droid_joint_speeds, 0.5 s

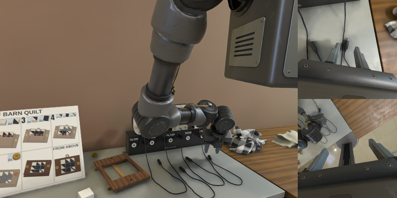R joints 116 18 -97 133 -74 19 -153, 371 -112 411, 0 0 -100, 0 -100 0, 110. L joints 29 16 -64 93 -28 -75 90, 502 66 52, 50 -1 -87, -3 -100 0, 38. Torso joints 900. Camera -298 329 432, 98 3 -19, 4 -100 2

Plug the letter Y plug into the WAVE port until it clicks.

[0.00, 0.00, 0.00, 0.00, 0.00, 0.00, 0.00, 0.00, 0.07, 0.00, -0.13, -0.16, 0.11, 0.16, -0.02, 0.85, 0.000]
